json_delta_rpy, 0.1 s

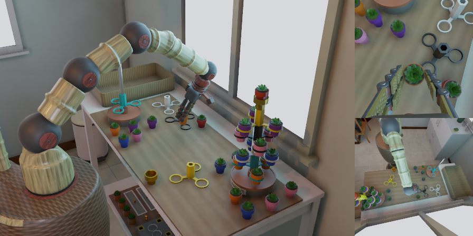R 754 -21 116, -2 44 -90, 100 3 0, 47. Base. Camera -475 -963 992, 68 54 -50, 62 -79 -2

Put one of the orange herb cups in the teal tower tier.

{"arm": {"position": {"x": -2.0, "y": 25.8, "z": 6.4}, "rotation": {"roll": -0.2, "pitch": 0.2, "yaw": 1.0}, "grip": 0.34}}
